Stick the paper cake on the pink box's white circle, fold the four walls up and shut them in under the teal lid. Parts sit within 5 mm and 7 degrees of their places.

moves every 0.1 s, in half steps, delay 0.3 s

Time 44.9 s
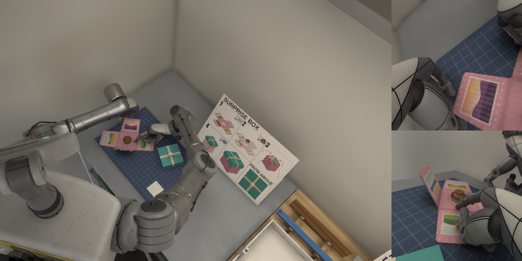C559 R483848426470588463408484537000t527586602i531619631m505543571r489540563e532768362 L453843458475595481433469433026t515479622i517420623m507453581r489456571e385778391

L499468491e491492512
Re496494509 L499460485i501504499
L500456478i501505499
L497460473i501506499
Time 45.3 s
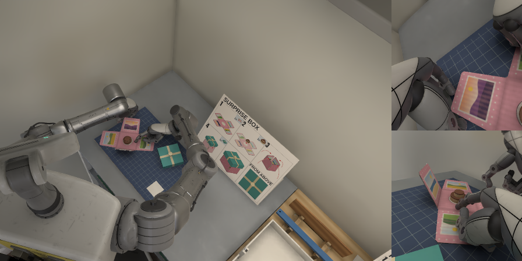C559 R483848426470588463408484537000t527586602i531618631m505543571r489540563e532768362 L452839457475595481433469433028t515479622i516416624m507453581r489456571e382779391

L497466473i501507499
L501480498495502502500i501507499
Ri497497502 L503498527490504503500i501507499
L503522537490504503500i501503499
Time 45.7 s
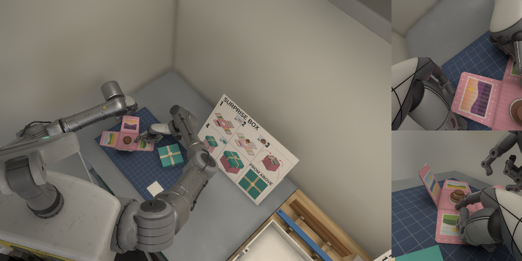C559 R483848426470588463408484537000t527586602i531618631m505543571r489540563e533768362 L452830453475595482433470432027t515478622i516417624m507453581r489456571e379779390

Ri498497501 L501542530490504503500i500498500
Ri497498501 L501532515i499497501
L499510504i499497501
hold
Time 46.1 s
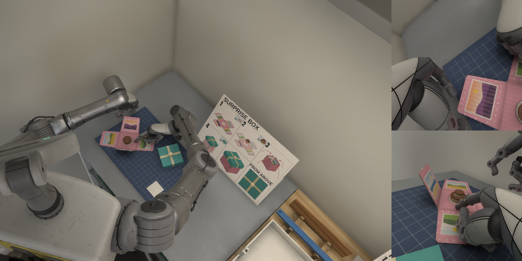C559 R483848426470588463408484537000t527586602i531619632m505543571r489540563e533768362 L452833458473593477432464436024t515479622i517424623m507453581r489456571e383775394

Ri497498500
Ri497499500
hold
Ri497497501
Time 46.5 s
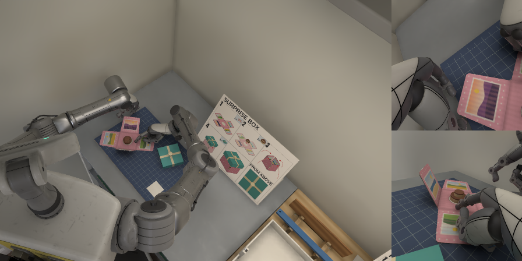C559 R483848426470588463408484537000t527586602i531619632m505543571r489540563e533768362 L453836459472593476432463437026t515479622i517420624m507453581r489456571e386774395

L499498502
hold
L498498499
hold
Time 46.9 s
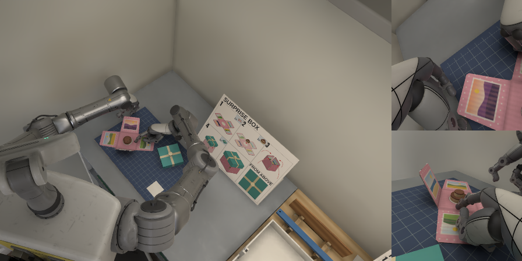C559 R483848426470588463408484537000t527586602i531619631m505543571r489540563e533768362 L452836460472593476432463437026t515479622i517420624m507453581r489456571e386774395

hold
L500520496497500503500
L499536491494502504500
L498526482
L496506473500500500500
Ri497497501 L494492470500492494500
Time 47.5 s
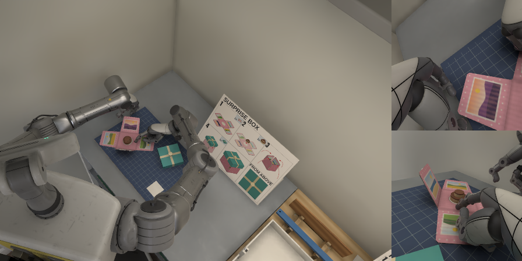C559 R483848426470588463408484537000t527586602i531619631m505543571r489540563e533768362 L452839459471592474432461438026t515479622i517420624m507453581r489456571e389774395

L496482473501484485500
L497472475500482483500
L496464473502482484500
Ri498497502 L496460466502482484500
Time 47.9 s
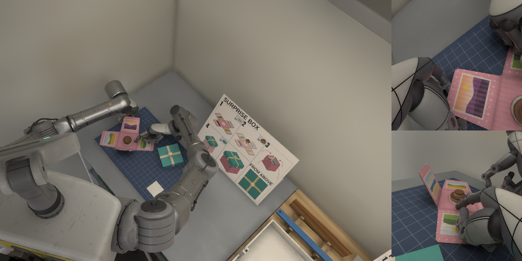C559 R483848426470588463408484537000t527586602i531619631m505543571r489540563e533768362 L452840455472592473433462437026t515479622i517420624m507453581r489456571e385777392

L497462458502482484500
L496466449502482484500
L494472442503482482500
Ri497497501 L494484438503482482500i500500499
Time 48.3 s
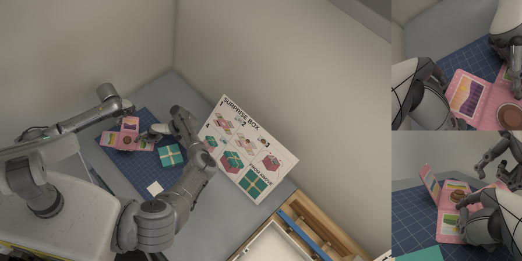C559 R483848426470588463408484537000t527586602i531619631m505543571r489540563e533768362 L452834449488595472438471427026t515479622i517420624m507453581r489456571e377783386

L495496436502484484500
L497506437504484484500
Ri498498500 L498514444504484484500i500501500
L499516457505484482500
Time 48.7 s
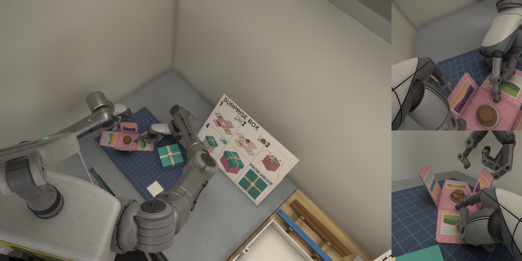C559 R483848426470588463409484537000t527586602i531619632m505543571r489540563e533768362 L452828438505597475445481418026t515479622i517419624m507453581r489456571e369792373

L500512477506486485500e489516451
L501498513504492491500
L504484551
L507480578
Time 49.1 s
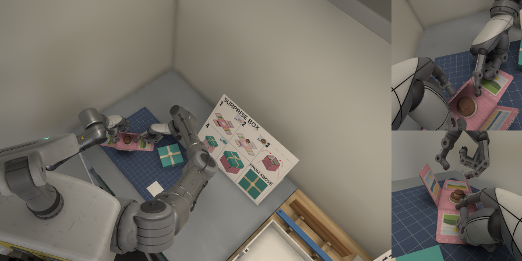C559 R483848426470588463408484537000t527586602i531619631m505543571r489540563e532768362 L452830426521596480455492411026t515478622i517420623m507453581r489456571e365800355

L508484580
L504488551
hold
Ri496497502 L498496499
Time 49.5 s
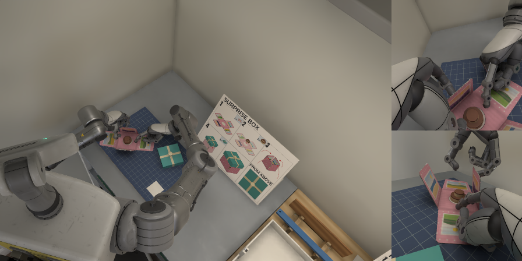C559 R483848426470588463408484537000t527586602i532619631m505543571r489540563e532767363 L453828438524595481457493410026t515478622i517420623m507453581r489456571e368795366

hold
hold
L489488496507512503500
Ri498498501 L474478490516522504500
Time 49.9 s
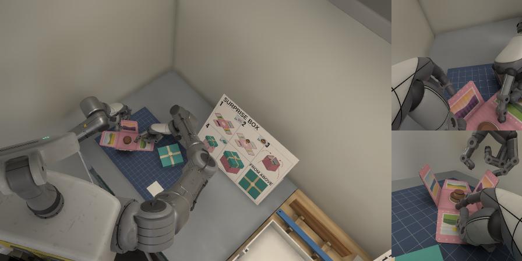C559 R483848426470588463408484537000t527586602i531619631m505543571r489540563e532767362 L453827442524595481457493410026t515478622i517420623m507453581r489456571e369795367

L454484486519528505500
L441496486519528505500
Ri498498500 L437510484518528505500
Ri498499500 L437518484518528505500
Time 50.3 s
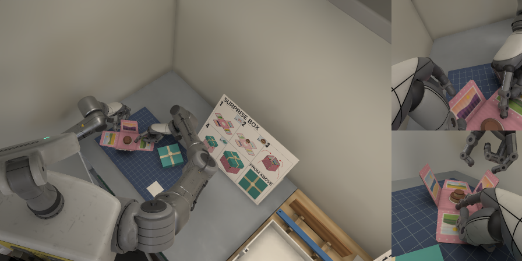C559 R483848426470588463408484537000t527586602i531619631m505543571r489540563e532767362 L450824441520597486448499415026t515478622i517420623m507453581r489456571e361793367

Ri498498500 L442528484517528506500
L448534484517528506500
L456544485518528505500
Ri497497501 L466550487519528505500
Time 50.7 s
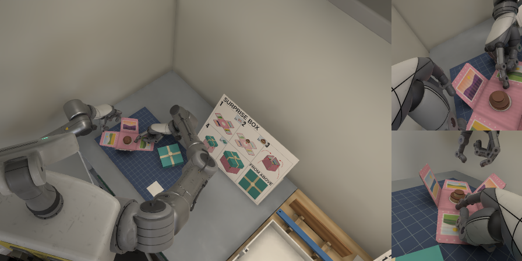C559 R483848426470588463408484537000t527586602i531619631m505543571r489540563e532767362 L436827439514599497431508428026t515478622i517420623m507453581r489456571e345790364

L483548489519528505500
L496540494518524505500
L508536497509516504500
Ri498497502 L514532497
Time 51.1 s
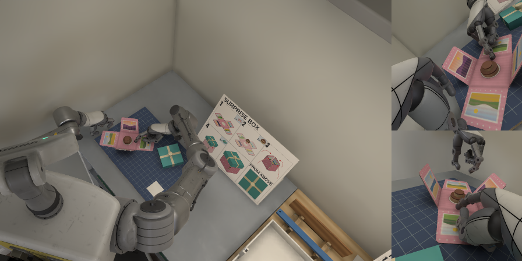C559 R483848426470588463408484537000t527586602i531619631m505543571r489540563e532767362 L428836437510599507418512444026t515478622i517420623m507453581r489456571e337788361

L519518496
L519504495
L515498495
L508490497t500498501
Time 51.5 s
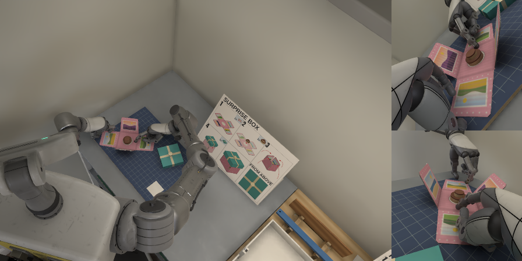C559 R483848426470588463408484537000t527586602i531619631m505543571r489540563e532767363 L429844436509599514411514456026t515479621i517420623m507453581r489456571e338788362

L505478498
Ri498498500 L508468497t501497500
L512460496t501496500
L519456496t501495500
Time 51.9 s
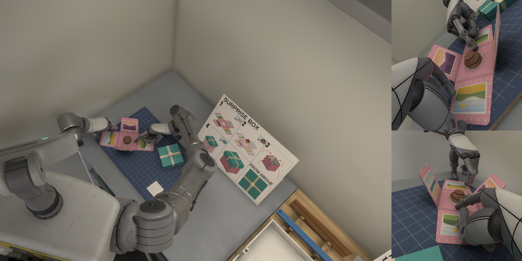C559 R483848426470588463409484537000t527586602i531618631m505543571r489540563e532767363 L431843436509599513411514456028t514481622i517420623m507453581r489456571e338788362

L526458495
L526462495501500498500t501493499
Ri497498501 L497474497503498493500
L468492500507498488500t501493499
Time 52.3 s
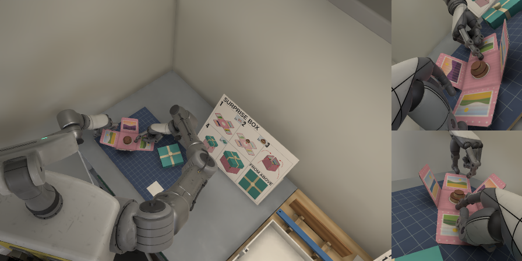C559 R483848426470588463408484537000t527586602i531618631m505543571r489540563e532767363 L433836436509599514411514456029t514482623i517420623m507453581r489456571e338787364

L459520501508498484500t500498499
L468544499510498480500t500502500
L481552499509498482500t499504500
L496546499508498484500
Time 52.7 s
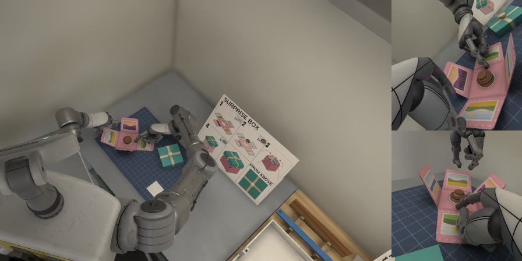C559 R483848426470588463408484537000t527586602i531619631m505543571r489540563e532768363 L433831436513598516412519456023t515476622i517420623m507453581r489456571e336786362

L514526497
Ri498497502 L526508495501500496500
L525490497496498494500
L518478498490496492500
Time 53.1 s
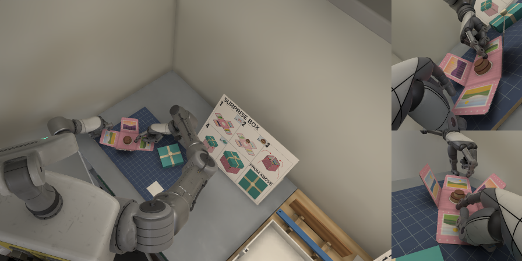C559 R483848426470588463408484537000t527586602i531619631m505543571r489540563e532767363 L429841436526594523417534456026t515479622i517420623m507453581r489456571e334789354

Ri498498501 L515466499489496489500
L519458501487496489500
Ri498499500 L526456499487496489500
L535456498489496489500
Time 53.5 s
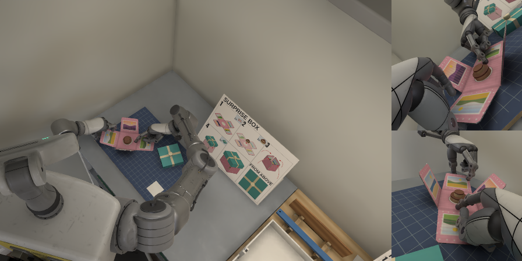C559 R483848426470588463408484537000t527586602i531619632m505543571r489540563e532767363 L434840436530593520419536454026t515479622i517420623m507453581r489456571e336790355

L546462496490496488500
Ri498497501 L555466497490496488500
L555478497490496488500t500499500
L542488497490496488500
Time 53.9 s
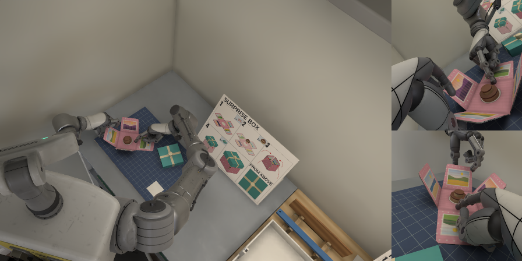C559 R483848426470588463408484537000t527586602i531619631m505543571r489540563e532767363 L441830436538592512424538448026t515479622i517420623m507453581r489456571e339791358

L494496498
L444500502
L424504503e441474499
L434506505
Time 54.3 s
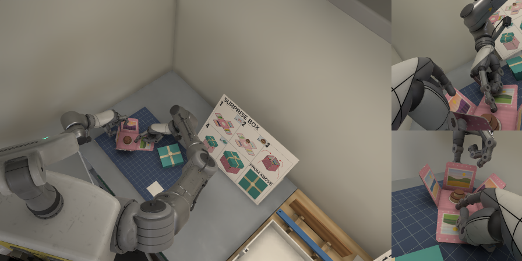C559 R483848426470588463408484537000t527586602i531619631m505543571r489540563e532767363 L451826435546589506429541443026t515479622i517420623m507453581r489456571e344792358

Ri498497501 L463504503
hold
hold
hold
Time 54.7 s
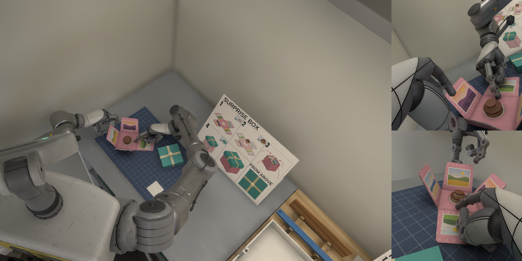C559 R482848426470588463408484537000t527586602i531618631m505543571r489540563e532768362 L437827436546589507429541442026t515479622i517420623m507453581r489456571e333788358

hold
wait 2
L501498496
hold
hold
